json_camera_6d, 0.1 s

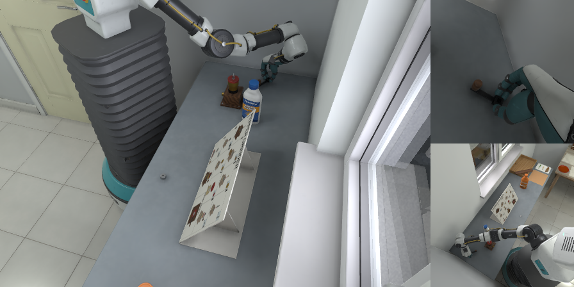R 235 -290 1381, 1 66 75, -59 -60 54, 14, tips 15 31 124, 23 60 125, 7 60 125, -10 40 63, -21 39 56. Base. Camera 873, -2 -66 -75
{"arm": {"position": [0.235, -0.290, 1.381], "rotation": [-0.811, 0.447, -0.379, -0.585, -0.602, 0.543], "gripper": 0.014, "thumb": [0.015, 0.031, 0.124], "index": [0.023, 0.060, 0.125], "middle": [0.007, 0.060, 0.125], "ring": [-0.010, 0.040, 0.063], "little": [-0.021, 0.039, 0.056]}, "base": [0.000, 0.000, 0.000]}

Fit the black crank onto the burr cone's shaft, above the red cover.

{"arm": {"position": [0.236, -0.307, 1.356], "rotation": [-0.840, 0.417, -0.346, -0.542, -0.621, 0.567], "gripper": 0.001, "thumb": [0.016, 0.042, 0.121], "index": [0.022, 0.054, 0.124], "middle": [0.006, 0.054, 0.123], "ring": [-0.010, 0.040, 0.061], "little": [-0.020, 0.040, 0.055]}, "base": [0.000, 0.000, 0.000]}
